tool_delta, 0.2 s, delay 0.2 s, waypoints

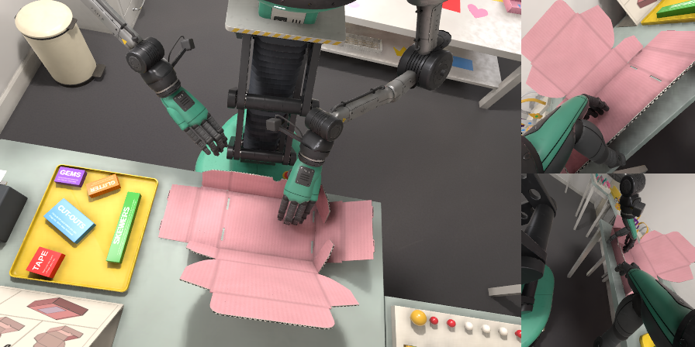R -86 706 442, 5 100 -5, 79 -7 -61, 96, tips 15 -36 106, 21 130 107, 4 130 108, -12 131 104, -31 124 85. L 145 736 277, 1 100 -1, 29 0 96, 85, tips 15 3 124, 21 -97 126, 4 -97 125, -12 -98 122, -27 -95 107. Base. Camera 1524, 9 90 42, 99 -10 0

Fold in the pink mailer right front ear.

R500501500t500500500i500500500m500500500r500500500l500501499 L500498518499500501499t500499500i500500500m500500500r500500500l499497499 B500500500
